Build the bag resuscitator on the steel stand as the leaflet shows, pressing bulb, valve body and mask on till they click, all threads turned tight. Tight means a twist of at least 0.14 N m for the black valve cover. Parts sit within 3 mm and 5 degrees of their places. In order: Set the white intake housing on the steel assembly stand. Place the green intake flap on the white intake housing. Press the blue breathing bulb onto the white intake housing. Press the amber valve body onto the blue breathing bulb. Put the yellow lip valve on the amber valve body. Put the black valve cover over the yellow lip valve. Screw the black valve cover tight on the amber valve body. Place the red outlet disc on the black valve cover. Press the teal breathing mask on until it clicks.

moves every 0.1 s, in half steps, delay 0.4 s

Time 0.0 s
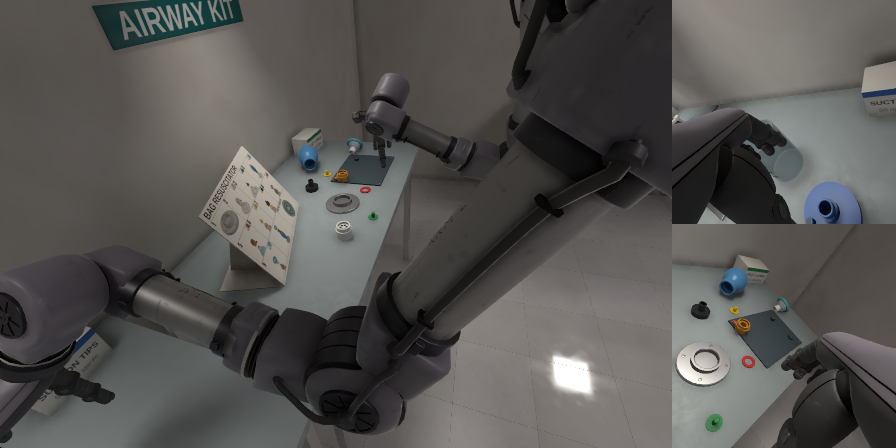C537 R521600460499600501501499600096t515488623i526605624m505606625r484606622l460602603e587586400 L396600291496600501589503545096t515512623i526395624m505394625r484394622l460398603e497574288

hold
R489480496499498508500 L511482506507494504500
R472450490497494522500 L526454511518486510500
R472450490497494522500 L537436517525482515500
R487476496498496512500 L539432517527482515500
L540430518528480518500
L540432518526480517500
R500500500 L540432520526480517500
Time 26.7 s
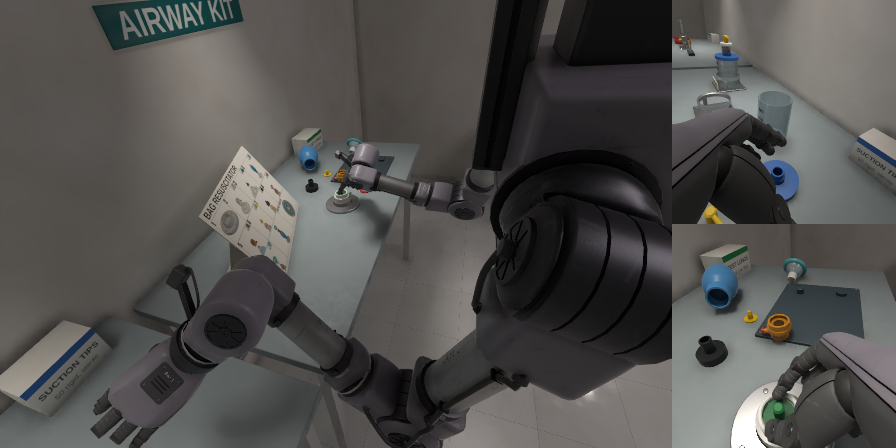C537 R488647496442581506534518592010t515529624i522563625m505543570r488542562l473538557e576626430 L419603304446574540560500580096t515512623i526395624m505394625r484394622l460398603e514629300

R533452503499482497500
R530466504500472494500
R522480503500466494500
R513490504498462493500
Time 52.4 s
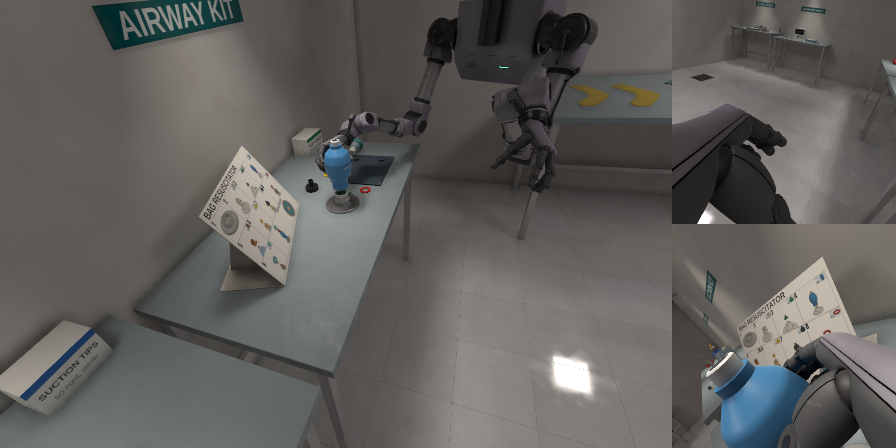C537 R485619498515525404401498484087t515488623i524589626m505590625r485589622l465582610e571628588 L597603419438574474461500592096t515512623i526395624m505394625r484394622l460398603e648629498

Ri498470496r499494500
R500498498i498470496r499494500
Ri498470496r499494500
Ri498470496r499494500
Ri498470496r499494500
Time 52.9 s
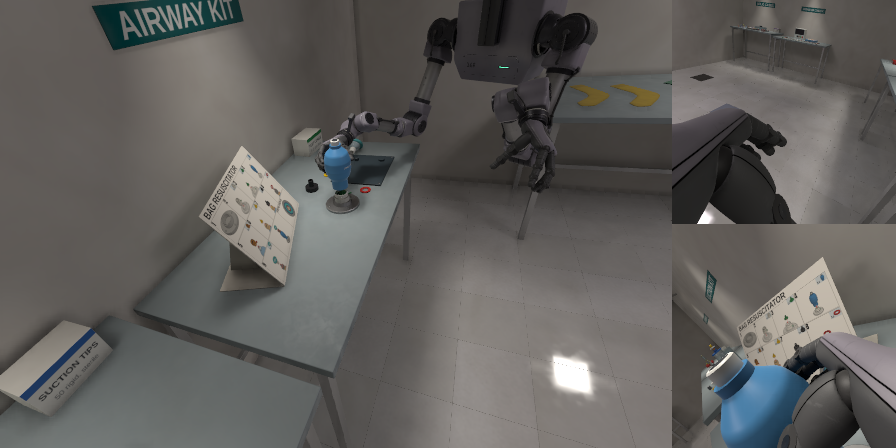C537 R484618498515525404401498484087t515488623i524589626m505590625r485589622l465582610e570628588 L597603419438574474461500592096t515512623i526395624m505394625r484394622l460398603e648629498

R500506500i498470496r499494500
R500518500i498470496r499494500
R500526502i498470496r499494500
R500528502i498470496r499494500
R500524502i498470496r499494500
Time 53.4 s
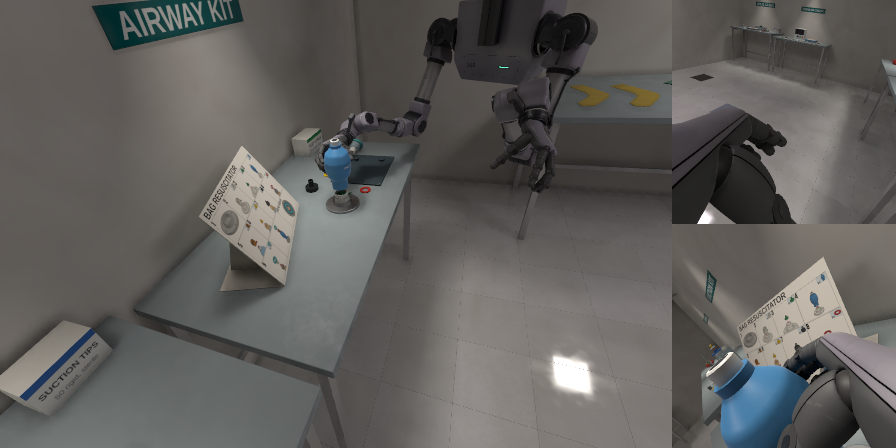C537 R484618497515525404401498484087t515488623i524589626m505590625r485589622l465582610e570628588 L597603419438574474461500592096t515512623i526395624m505394625r484394622l460398603e648629498

R500522500i498470496r499494500
R500520500i498470496r499494500
R500522500i498470496r499494500
R500518500t501536501i498470496r499494500
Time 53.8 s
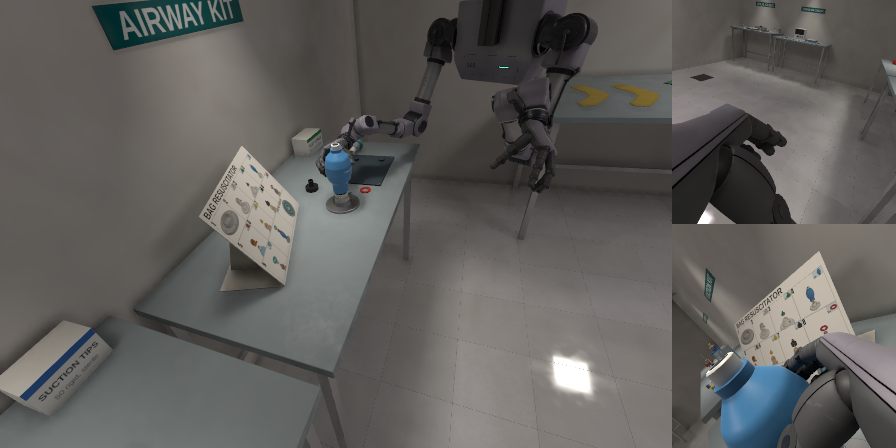C537 R485623498515525404401498484087t515488623i524589626m505590625r485589622l465582610e571628589 L597603419438574474461500592096t515512623i526395624m505394625r484394622l460398603e648629498

Ri498470496r499494500
R500504500500500500500i498470496r499494500
Ri498470496r499494500
Rt499536501i498470496r499494500
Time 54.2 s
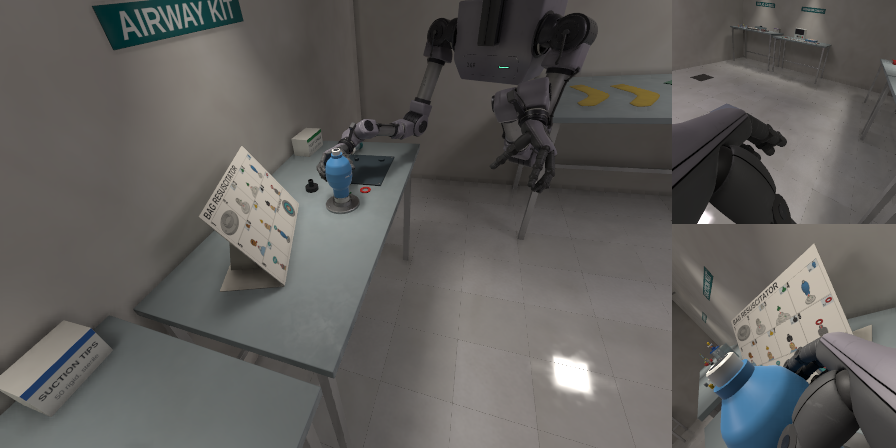C537 R485628498515525404401498484087t515488623i524589626m505590625r485589622l465582610e572628589 L597603419438574474461500592096t515512623i526395624m505394625r484394622l460398603e648629498

Rt500551498i497463493m500480497r499493500
Rt500554497i497461493m500479497r499492500
R502508502t500555496r499492500
R502512502i497461492r499492500
R503518504r499492500
R503522504r499492500
R505528505t499555496i497460492r499492500
R507532505
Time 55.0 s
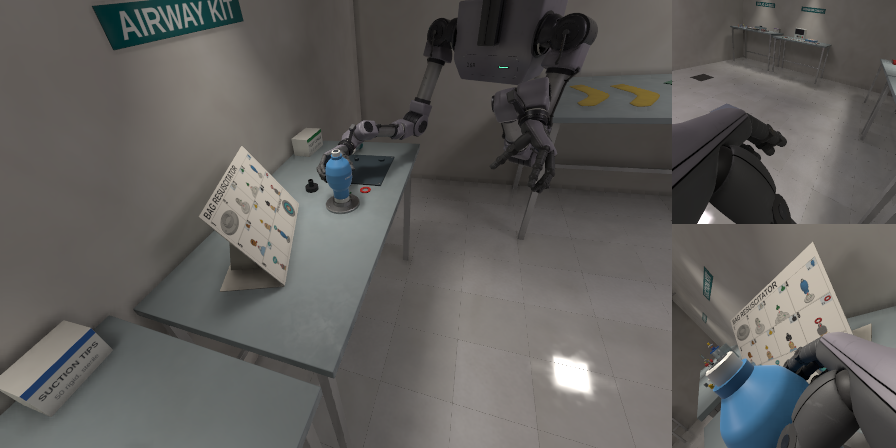C537 R484628498515525404401498484086t516489623i524589626m505590625r485589622l465582610e572628589 L597603419438574474461500592096t515512623i526395624m505394625r484394622l460398603e648629498

R509536504t500562493i497463493m500479496r501491500
R509540506
R510544508
R512548508
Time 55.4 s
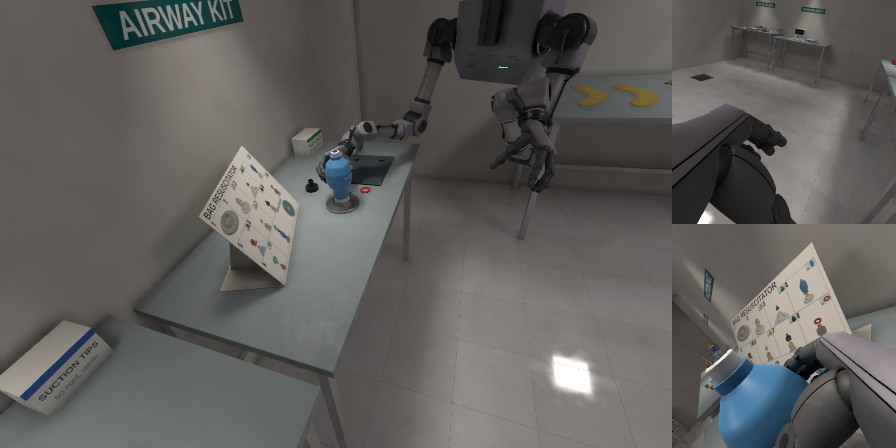C537 R484629498515524404401497484086t518489623i524590626m505590625r486588622l465582610e572628590 L597602419438574474461500592096t515512623i526395624m505394625r484394622l460398603e648629498

R514550507
R514550507t496561493
hold
hold
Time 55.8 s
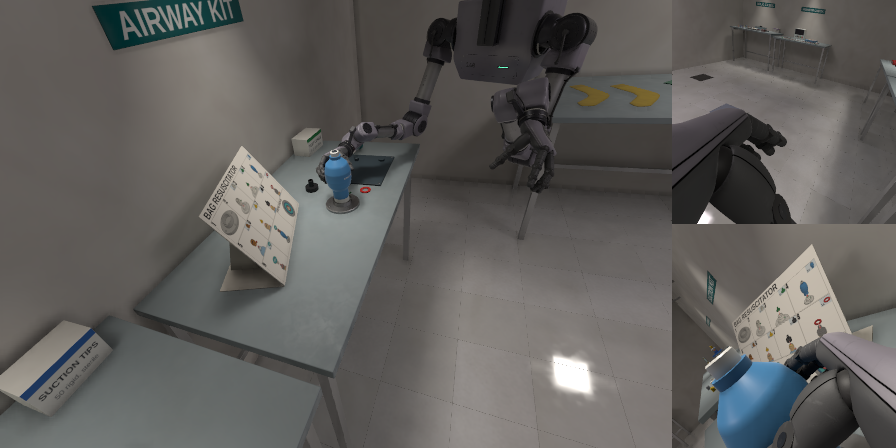C537 R484629498514523404401495484086t523490623i524591625m505590625r486588622l465582610e572628591 L596602419438574474461500592096t515512623i526395624m505394625r484394622l460398603e648629498

R513544505
R513534503
R511526504
R511518502
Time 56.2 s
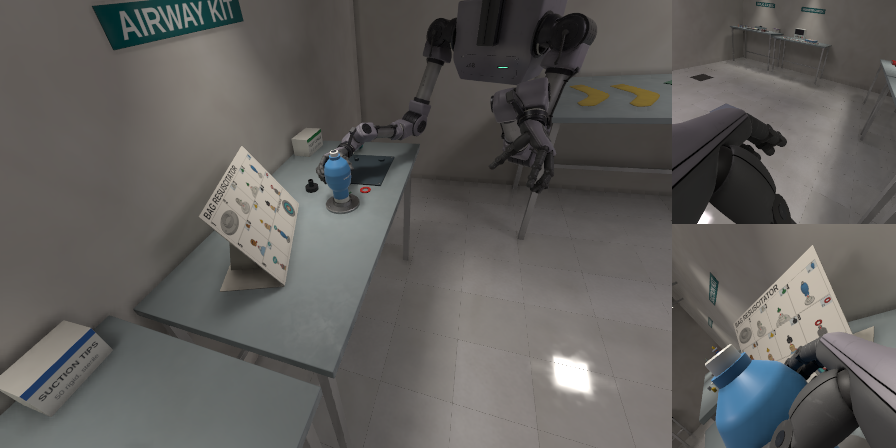C537 R484630498515522404402494484086t525490623i525591625m505590625r486587622l465582610e572629591 L596602418438574474461500592096t515512623i526395624m505394625r484394622l460398603e648629498

R508510500
R506504499
R504496497
R502486498
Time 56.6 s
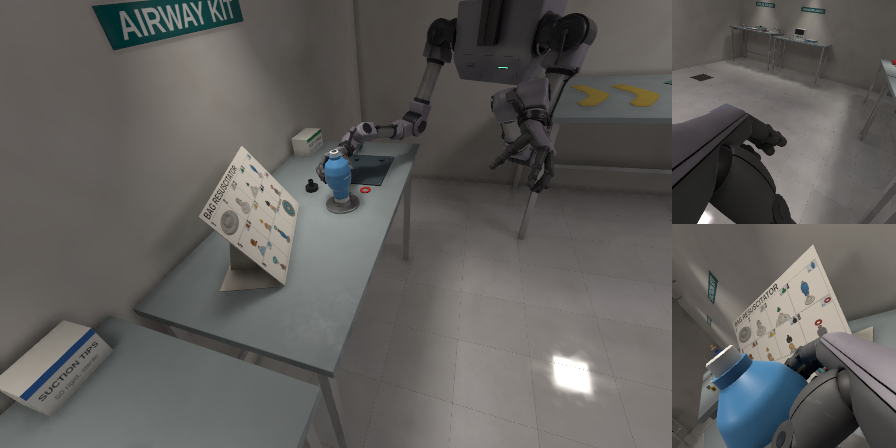C537 R484629498515524404401495484086t523490623i525591625m505590625r486588622l465582610e572629591 L597603419438574474461500592096t515512623i526395624m505394625r484394622l460398603e648629498

R500484498t502560493r501491499
R498488498
R500496500t504560493
hold
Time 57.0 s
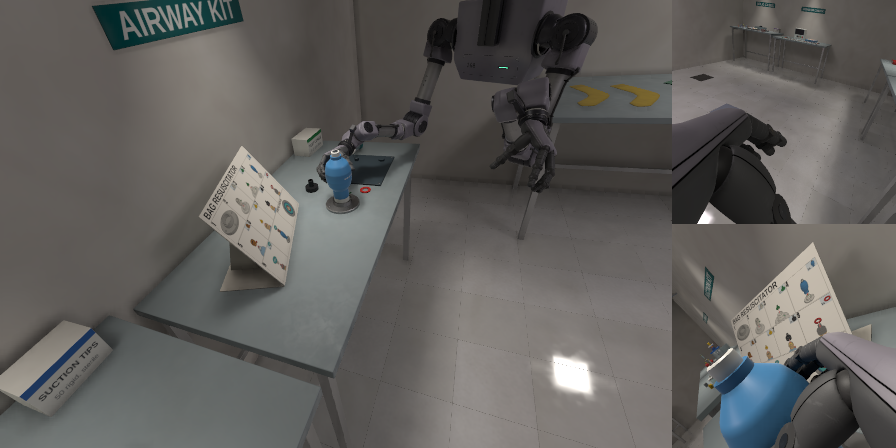C537 R485629498515525404401498484086t518490623i525591625m505591625r485589622l465582610e572628590 L597603419438574474461500592096t515512623i526395624m505394625r484394622l460398603e648629498

hold
Rt505560493
hold
R500502500
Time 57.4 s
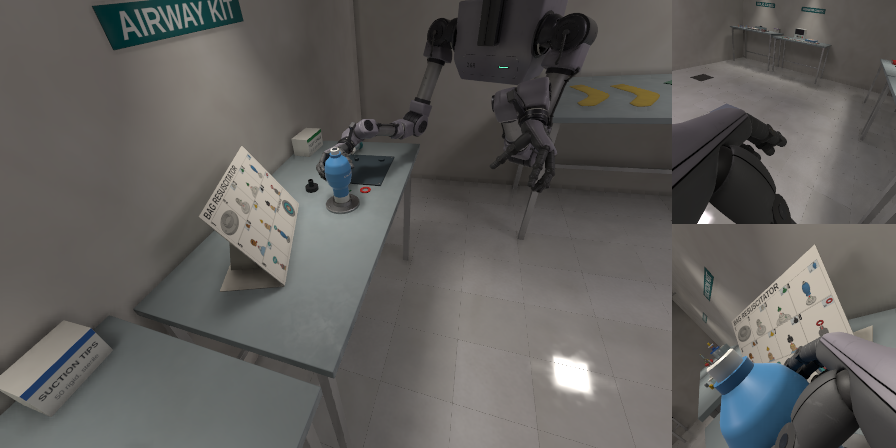C537 R485627498515525404401498484086t519491623i525591625m505591625r485589622l465582610e572628589 L597602419438574474461500592096t515512623i526395624m505394625r484394622l460398603e648629498

hold
Rt505560493
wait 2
R502506500
R502510500
R502514502t505560492r500491500
R502514502
hold
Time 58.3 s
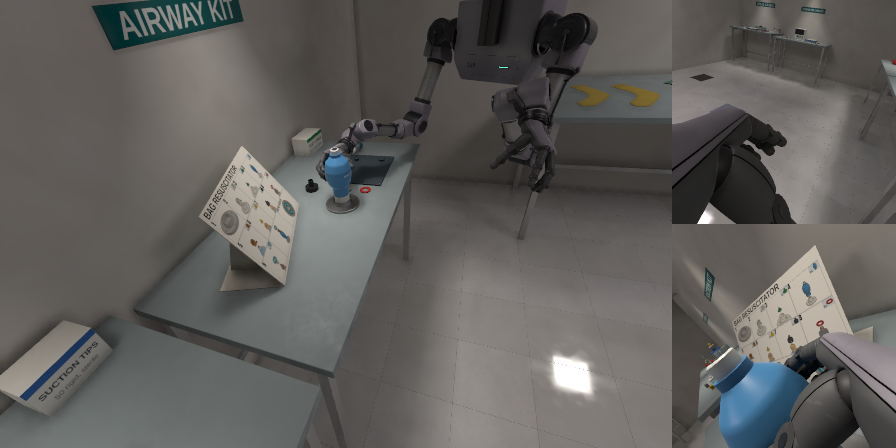C537 R484627498515525404401497484086t521491623i525591625m505591625r485589621l465582610e572628589 L597603419438574474461500592096t515512623i526395624m505394625r484394622l460398603e648629498

hold
hold
Rt502531501i498479499m500488499r500495500
Rt500499500i500499500m500499500r500499500
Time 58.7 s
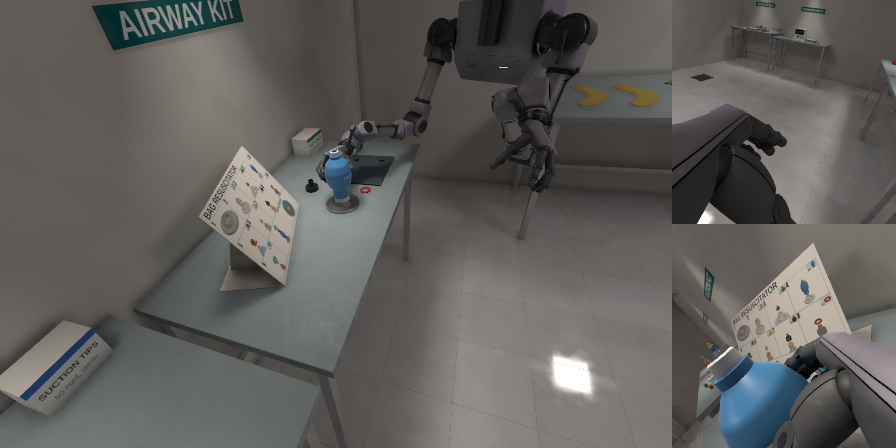C537 R484629498515525404401497484086t522491623i525592625m505591625r485589622l465582610e572628589 L597603419438574474461500592096t515512623i526395624m505394625r484394622l460398603e648629498

Ri500501500m500500501r500501500l500501500
Rt500499500m500500501
Rm500501500r500501500l500502500
Rt501501500i500501500r500501500
Rt500498499i500505500m500505499r500506500l499504500
Rt497495499i501510500m500513500r499511500l498510497
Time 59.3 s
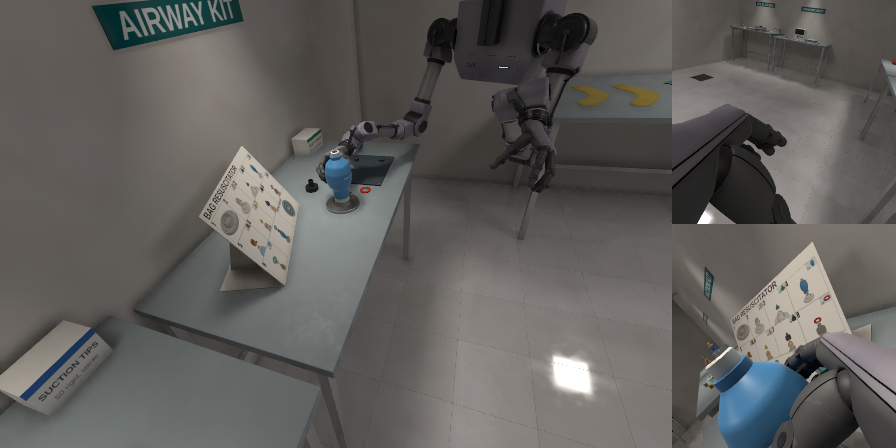C537 R484629498515525404401497484091t522488623i525594625m505593626r485590622l464583610e572628590 L597603419438574474461500592096t515512623i526395624m505394625r484394622l460398603e648629498

Rt494492497i501513498m500514499r499513499l497515494
Rt494493496i501511496m500513497r499515497l496518491
Rt495491495i501509495m500510495r499514495
Rt496490494i501510494m500509494r499512494l497512492
Rt497490494i501511494m500506496r499507496l498508494
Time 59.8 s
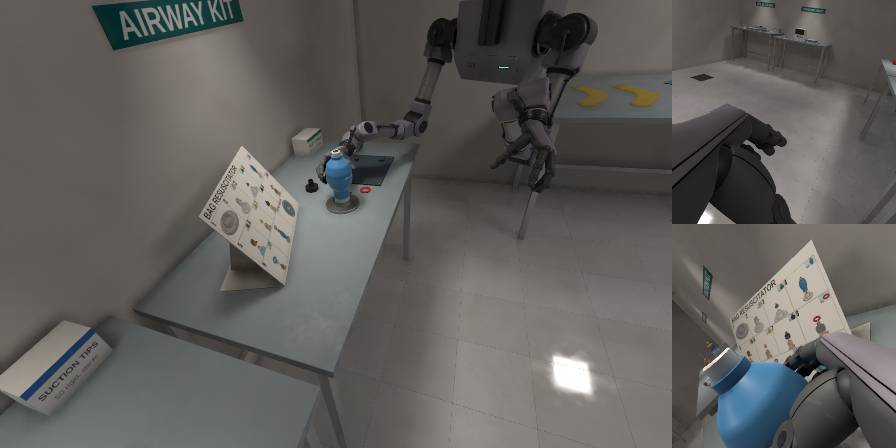C537 R485629498515525404401498484096t521484622i526603625m505602625r485599622l463591608e572628589 L597603419438574474461500592096t515512623i526395624m505394625r484394622l460398603e648629498

Rt499496498
R497496517t501502502i501506496
R493488546i501504497
R488482570t501505502i500504497
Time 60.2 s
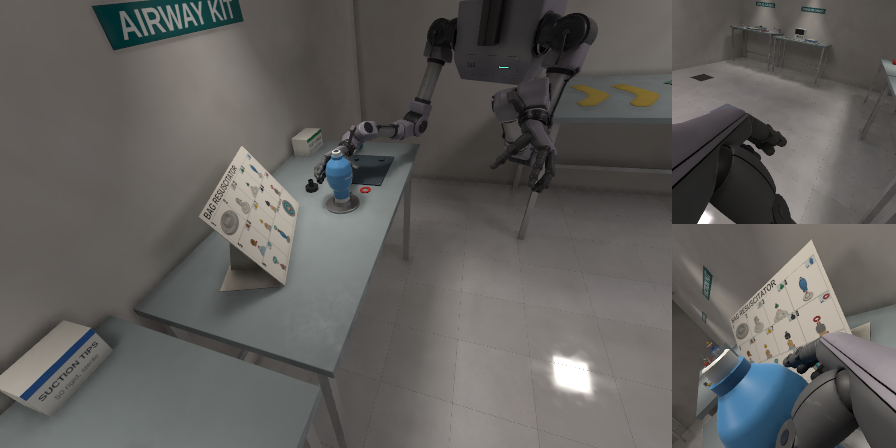C537 R485629498515525404401498484096t514473616i527612622m505615620r483615616l459609599e572628589 L597603419438574474461500592096t515512623i526395624m505394625r484394622l460398603e648629498

R487480578t501504501i500504497
R492486579504502499500i500504497
R498496582512508500500i500504497
R507508574520516498500i500504497
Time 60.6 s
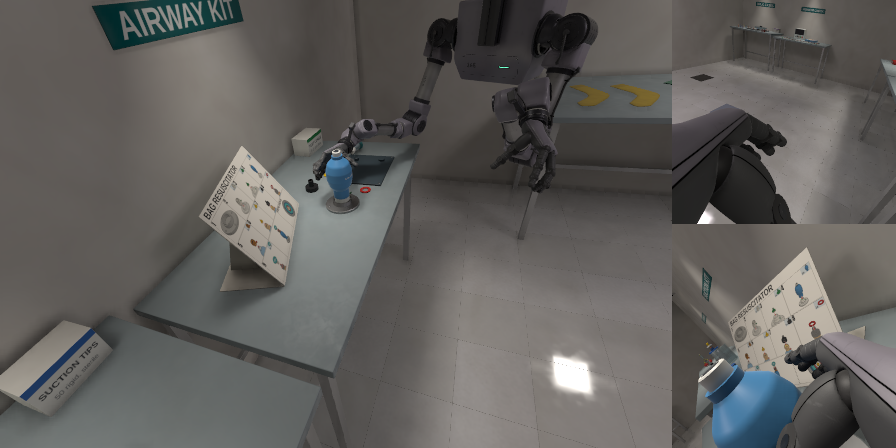C537 R484628504515525404401498484096t515473616i527615620m505617619r483617615l458612596e571629594 L597603419438574474461500592096t515512623i526395624m505394625r484394622l460398603e648629498

R513520563528520496500i500504497
R516526550530522496500i500504497
R517528543530522496500i500504497
R519528543529522494500i500504497
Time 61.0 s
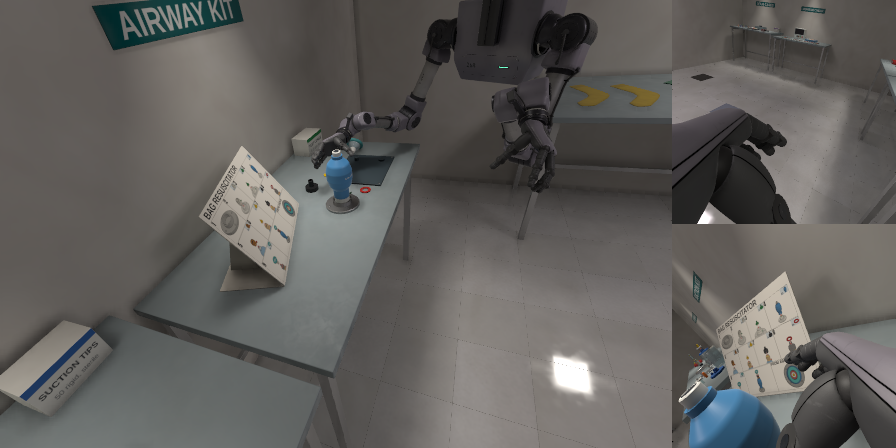C537 R482626523509533406400500490096t515477617i527615620m505617619r483617615l458612596e571629614 L597603419438574474461500592096t515512623i526395624m505394625r484394622l460398603e648629498

R519528543531522492500i500504497
R517530542531524490500
R517530542531524490500
R517530542531522490500
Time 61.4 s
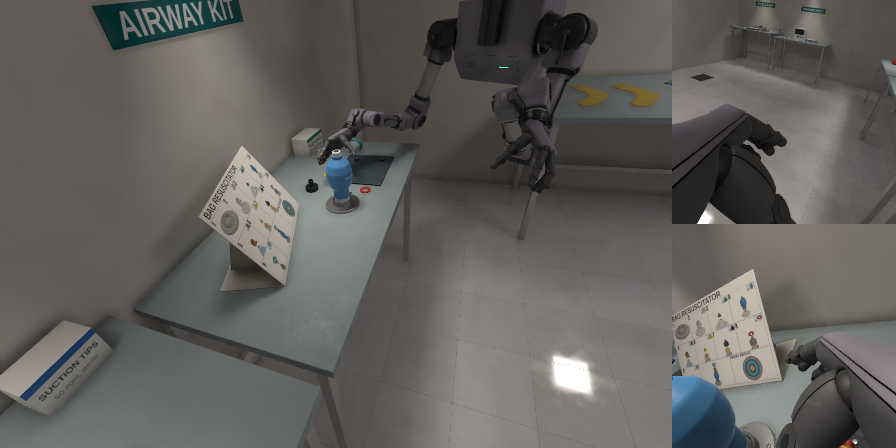C537 R485632533498550414400503504096t515477617i527615620m505617619r483617615l458612596e577630616 L597603419438574474461500592096t515512623i526395624m505394625r484394622l460398603e648629498

R517530542530522488500
R512524530524518489500
R506512511
hold
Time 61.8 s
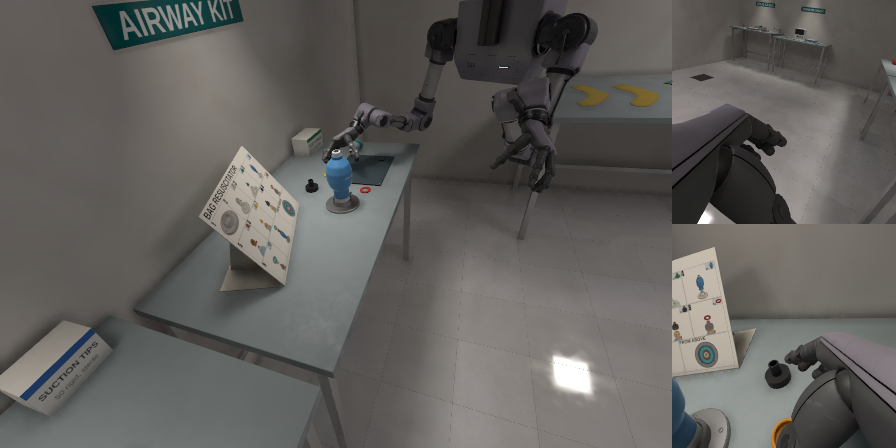C537 R488638543488568428403507523096t515477617i527615620m505617619r483617615l458612596e583632614 L597603419438574474461500592096t515512623i526395624m505394625r484394622l460398603e648629498

R500502500
hold
Ri500503497m500499500
Rt500502502i500499500m500483502r501491503l500498502
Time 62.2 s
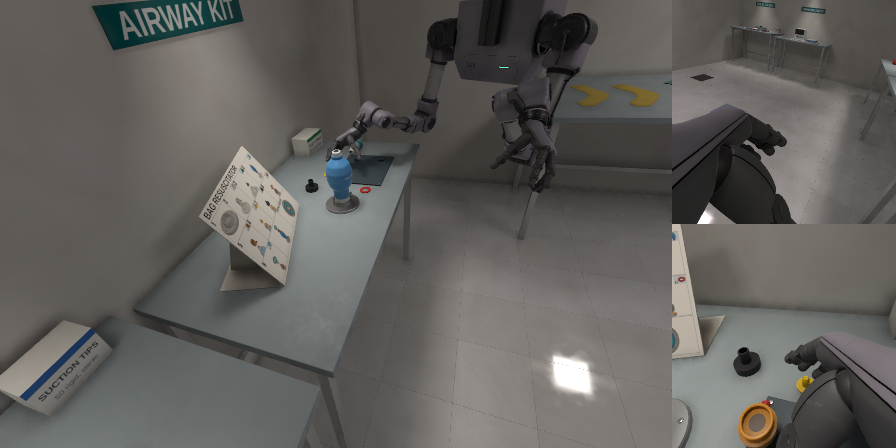C537 R490642548486578439406509533096t515477617i527615620m505617619r483617615l458612596e586633610 L597603419438574474461500592096t515512623i526395624m505394625r484394622l460398603e648629498

Rt500506504i500495503m500448491r503465502l504482509
Rt500510505i499492504m500433469r506429477l512443505
Rt499509504i499493503m500447456r505436456l515429475
Rt500506502m500476469r502461451l510447455
Rt500503501r500490471l503480459
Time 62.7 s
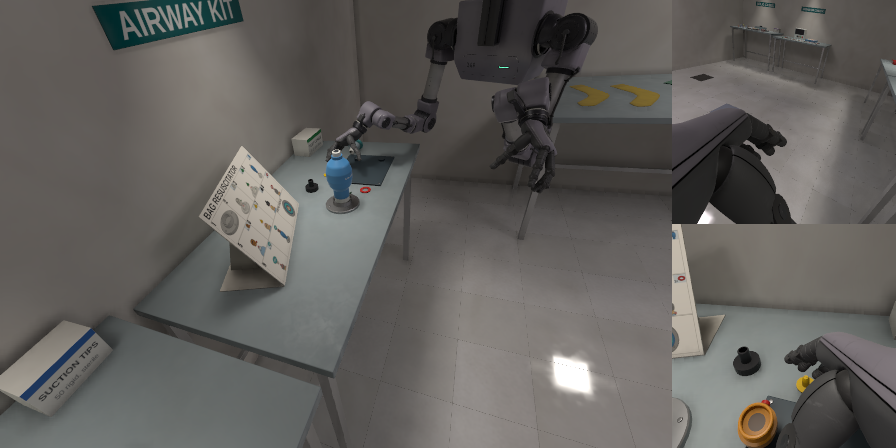C537 R490643548486578439406509533096t515477618i527614621m505613619r483616616l458612596e586633610 L597603419438574474461500592096t515512623i526395624m505394625r484394622l460398603e648629498

Rm500499494l500499484
Rr500500496l500500495
R499510494t500509502i500497501m500500496l500500498
R494528483t500512501i499493501l500500498
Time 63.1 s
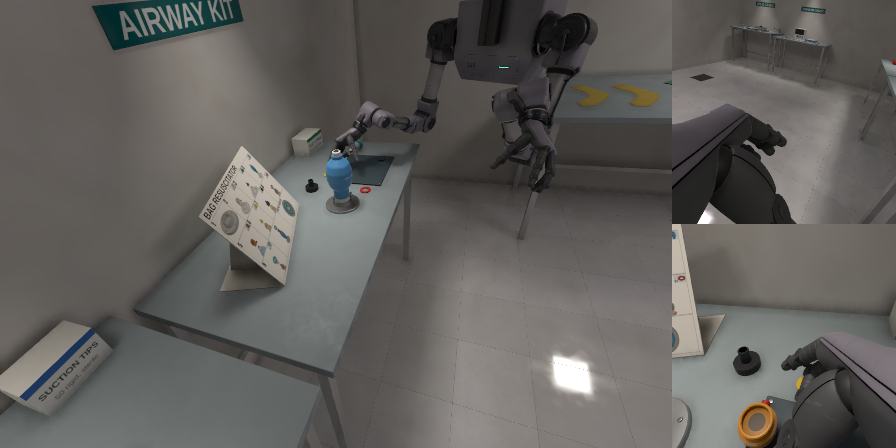C537 R490643548486578439406509533073t515487623i526605625m505545581r489542578l473539579e586633610 L597603419438574474461500592096t515512623i526395624m505394625r484394622l460398603e648629498

R493536475502500502500t500514501i499490501
R495534476t500505500i499490500
R496530478500500500500t500504500i500497500
R494526481i500496500
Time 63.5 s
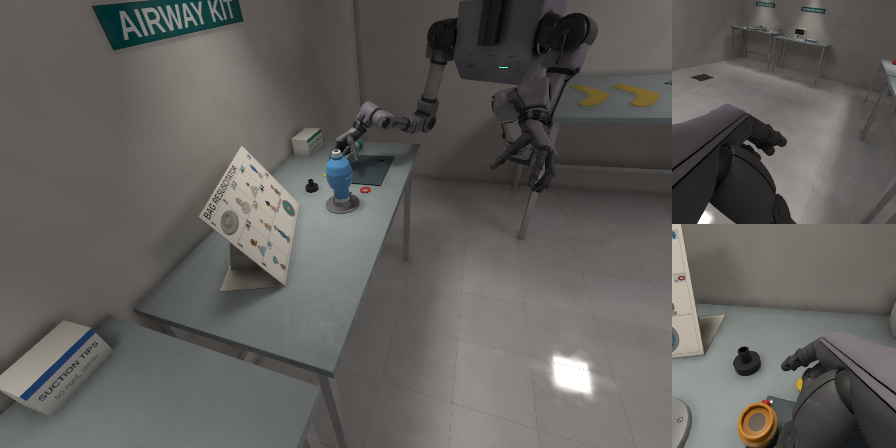C537 R490643548486578439406509533070t515489623i526604625m505544575r489540566l473537560e586633609 L597603419438574474461500592096t515512623i526395624m505394625r484394622l460398603e648629498

R495518487t500506500i500496500
R499508494t500520500i498481500m500500497r500500498l500500498
Rt499500500i500500499m500500499r500500501l500500501
Ri500503500r500500501l500500501
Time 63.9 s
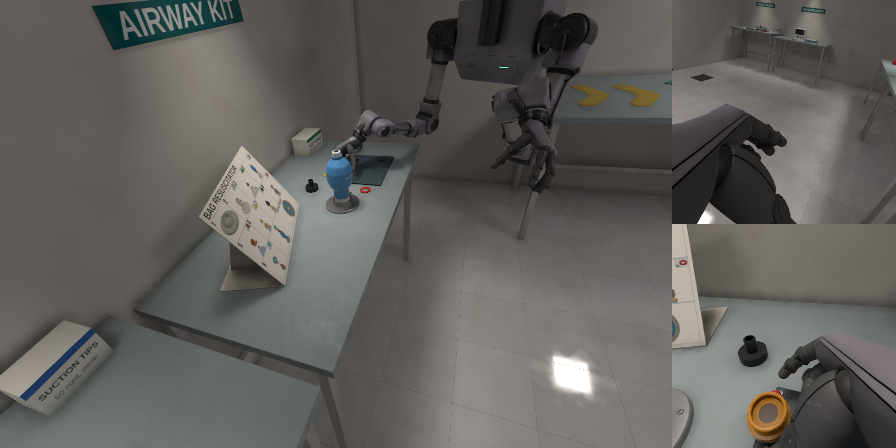C537 R489651543486578440406509533052t515501624i525593626m505544575r489540566l473538559e588634603 L597603419438574474461500592096t515512623i526395624m505394625r484394622l460398603e648629498

R500500500t500489500m500500502r500500501l500500501
Rt500497500i500500499m500500501
Rt501503500i500496500
Rt500503500
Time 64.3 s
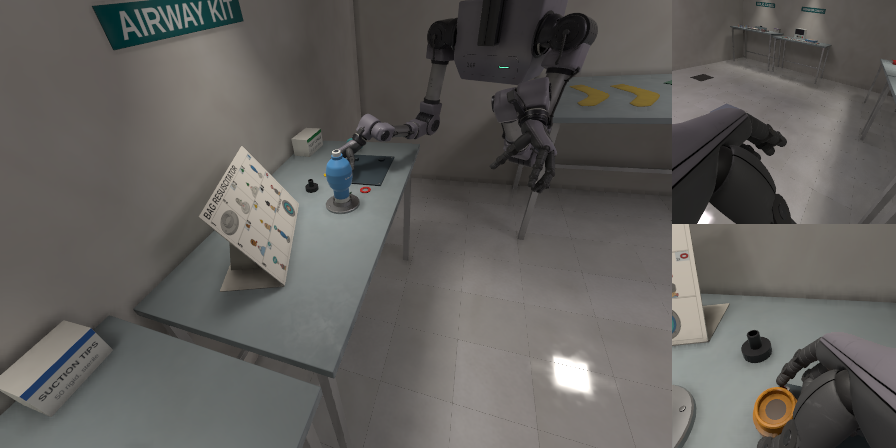C537 R488653541486578439406509533034t515514625i524581626m505544573r489540565l473538559e588634601 L597603419438574474461500592096t515512623i526395624m505394625r484394622l460398603e648629498

Rt500503499i499494500
Rt500503500
Rt500503500i500496500
Rt500504500i500495500
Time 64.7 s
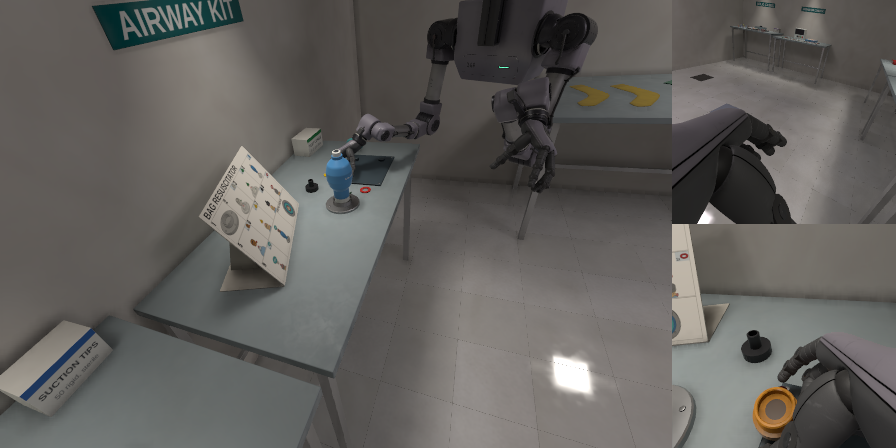C537 R488653541486578439406509533045t515506625i524587626m505544574r489540566l473538560e588634601 L597603419438574474461500592096t515512623i526395624m505394625r484394622l460398603e648629498

Ri500495500
Rt500503500i500495500
Rt500503500i500495500
Rt500503500i500495500
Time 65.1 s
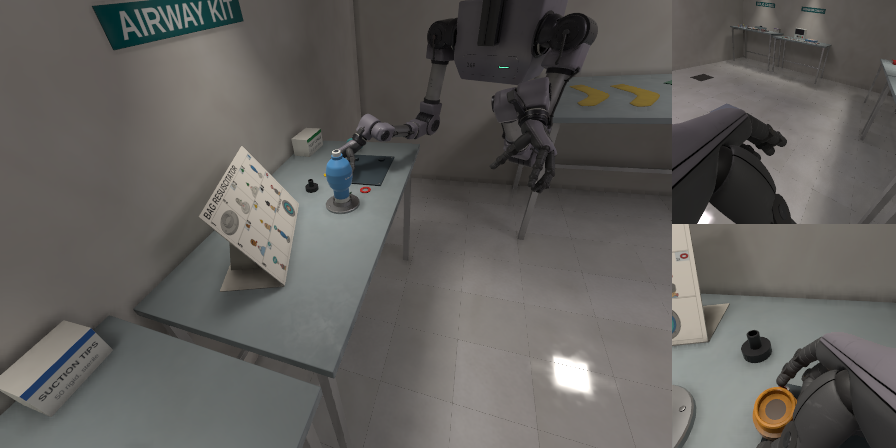C537 R488653541486578439406509533038t515509624i524581626m505544574r489540566l473538560e588634601 L597603419438574474461500592096t515512623i526395624m505394625r484394622l460398603e648629498

Rt500504500i500495500
Rt500504500i500495500
Rt500504500i500495500
Ri500496499
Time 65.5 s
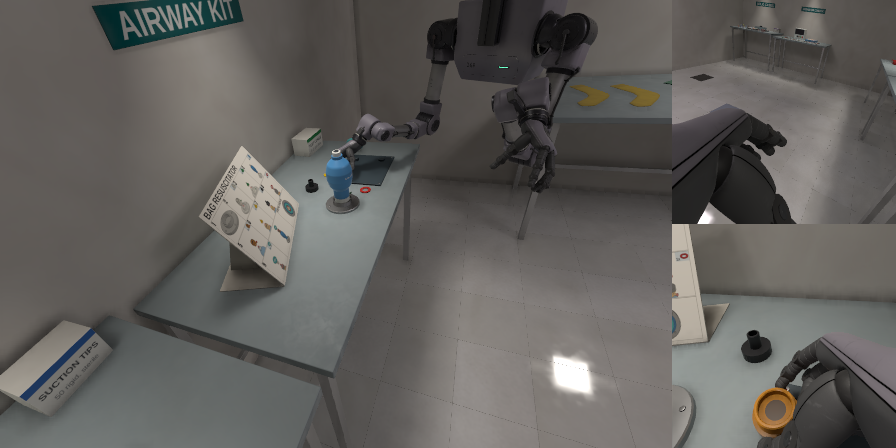C537 R488653541486578439406509533032t515513624i523575626m505544574r489540566l473538560e588634601 L597603419438574474461500592096t515512623i526395624m505394625r484394622l460398603e648629498

Rt500508499i499492498m500500498r500500498l500500498
Rt500510499i499492498m500500497r500500497
R500494500t501513499i499490498m500500497r500500497l500500497
R500484500t501513498i499488497m500500497r500500497
R500464498m500500497r500500497l500500498
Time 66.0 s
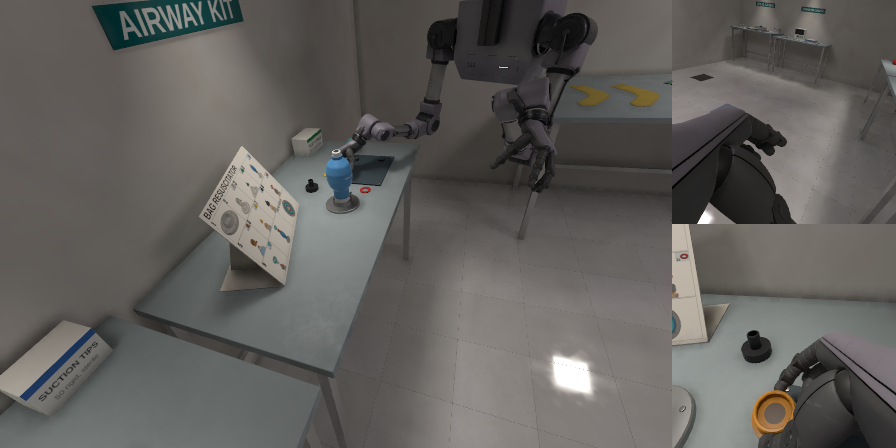C537 R488653541486578439406509533027t515515624i523570626m505544574r489540566l473538560e588634601 L597603419438574474461500592096t515512623i526395624m505394625r484394622l460398603e648629498

R499446496500498500500t502510499i499489498m500500497r500500497l500500498
R497426486500492500500m500500497r500500497l500500498
R494412473500484500500m500500497r500501497l500500498
R494404462500480500500m500500497l500501498
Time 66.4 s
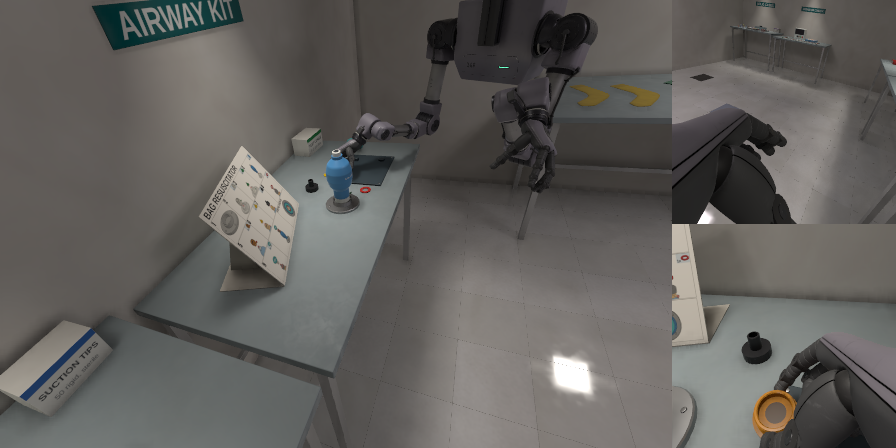C537 R488651541486578439406509533024t514518624i523570625m505544571r489540563l473538557e588634601 L597603419438574474461500592096t515512623i526395624m505394625r484394622l460398603e648629498

R494400460500478500500t503512498i499489497m500500497r500501498l500501498
R494402460500476500500t503510498i499490497m500500497r500501498l500501498
R494402462500476500500t503512498i499489497m500501498
R494404462500478500500t502514498i499487497r500501499l500501499
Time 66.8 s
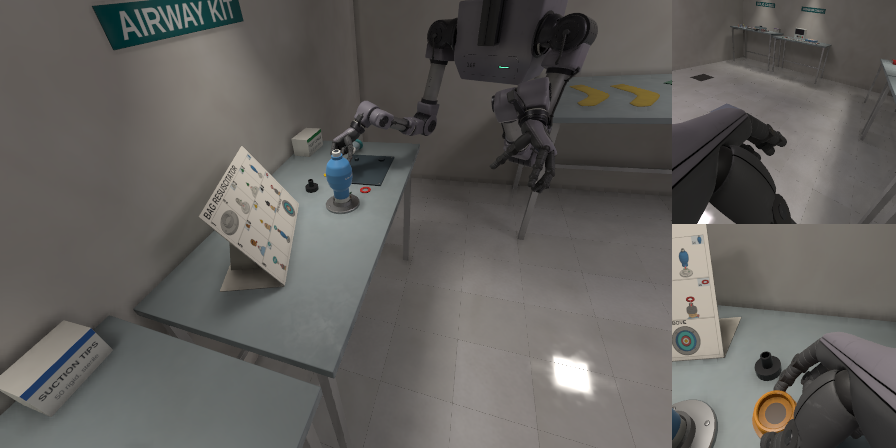C537 R488637538489578439404509528025t514517625i522569626m505544567r489540559l473538554e582632597 L597603419438574474461500592096t515512623i526395624m505394625r484394622l460398603e648629498

R494404458500478500500t501510499i499490498m500501499r500501499l500501499
R491416445500476500500
R489438425500474500500l500501499
R490468410500476500500
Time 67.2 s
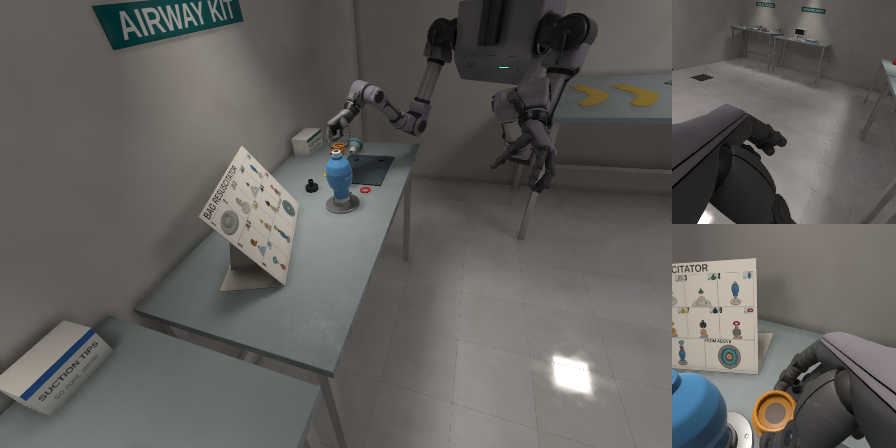C537 R487616530500578438401508511025t515517624i522569626m505544563r488542557l473539552e569627588 L597603419438574474461500592096t515512623i526395624m505394625r484394622l460398603e648629498

R489492398500476500500
R493504424500484500500t503512498i499489497
R497504464t503514498i499486496
R499502494t503516497i499484495
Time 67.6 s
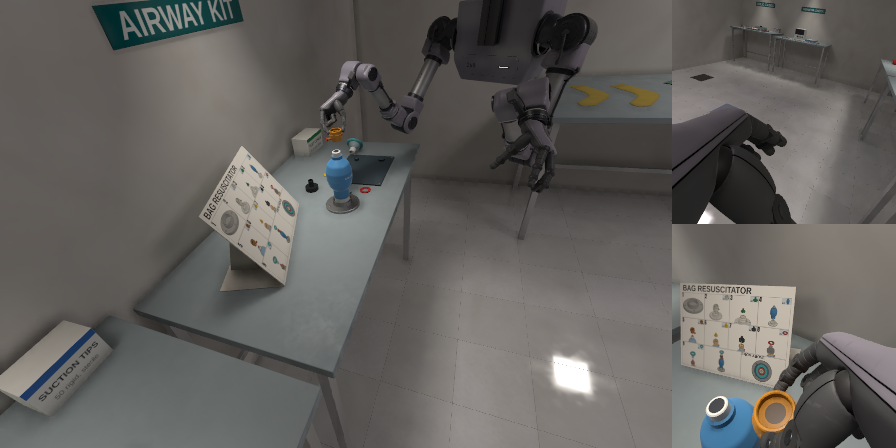C537 R486599518510579439401508494025t514517624i522569626m505545563r488543556l472540551e558617575 L597603419438574474461500592096t515512623i526395624m505394625r484394622l460398603e648629498

Rt502510499i499490498
hold
R501504494
R503508483i499490497
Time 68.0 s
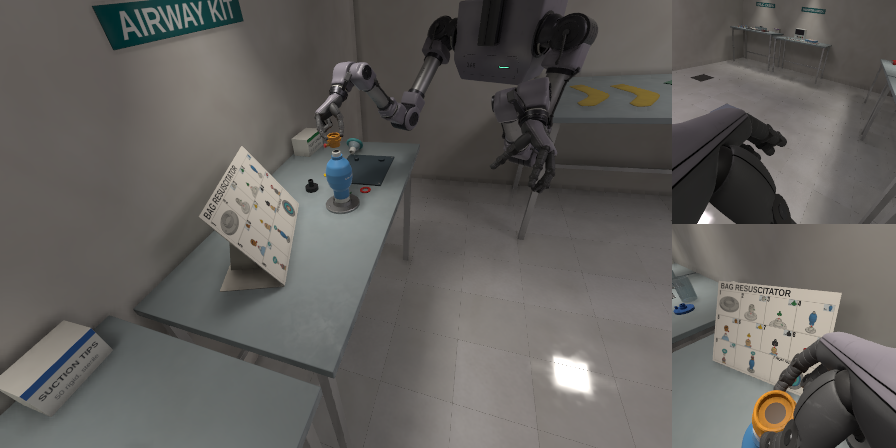C537 R485597502518579441402508482025t515517624i522569626m505545563r488543556l472540551e556611564 L597602419438574474461500592096t515512623i526395624m505394625r484394622l460398603e648629498

R503510477500500498500
R504510479
R503512485
R501518494
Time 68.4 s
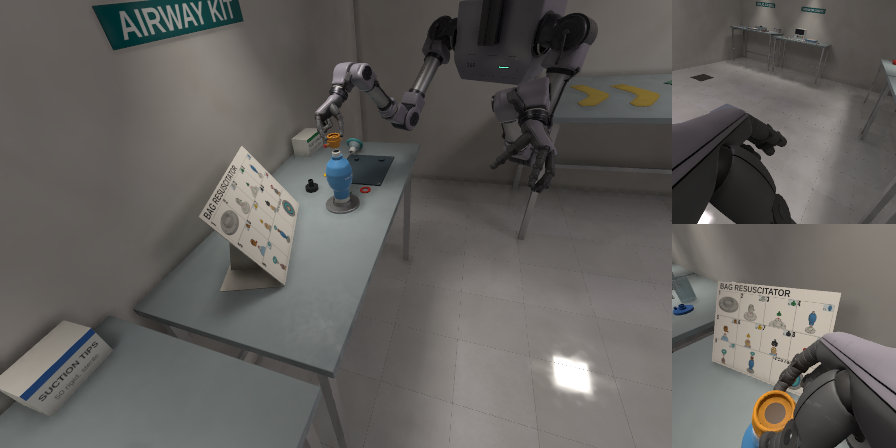C537 R485598502517579441402508482025t515517624i522569626m505545563r488543556l472540551e557611563 L597603419438574474461500592096t515512623i526395624m505394625r484394622l460398603e648629498

R500522500
R500522502
R500516500
hold
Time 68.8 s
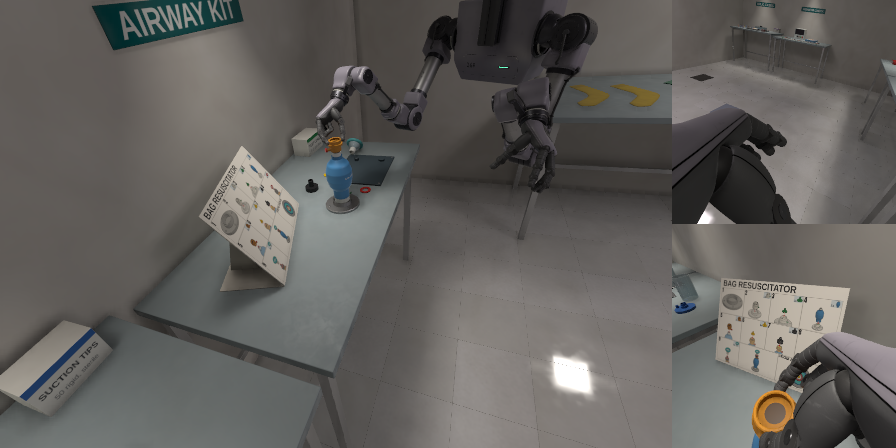C537 R486600498518578441402509482025t515517625i522569625m505545563r488543556l472540551e559611561 L597603419438574474461500592096t515512623i526395624m505394625r484394622l460398603e648629498

Rt501512498i499489498
Rt501515498i499487497
Rt502518497i499485496
Rt502528493i498475491m500500501r500500501l500500501
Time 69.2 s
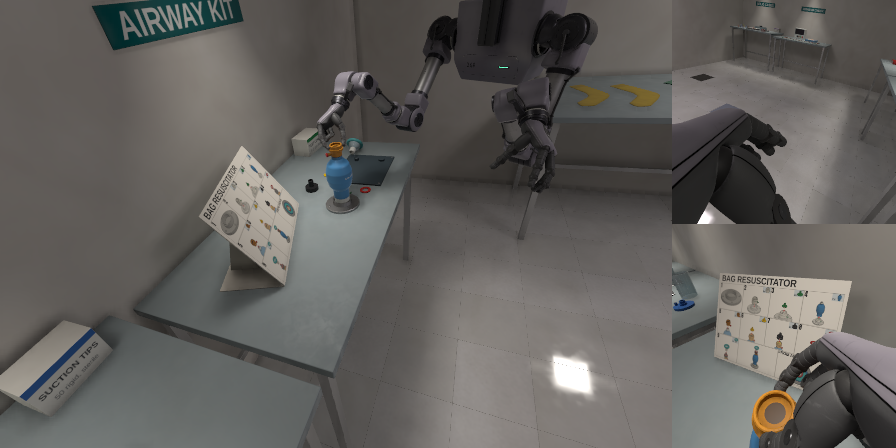C537 R486604498518578440402509482025t515517625i522569625m505545563r488543556l472540551e560612562 L597603419438574474461500592096t515512623i526395624m505394625r484394622l460398603e648629498

Rt504540486i497464483
R502508502t505542485i497462481
R502514502t506543484i497460480
R502518502m500500499r500500499l500500499
R503524504t506542484
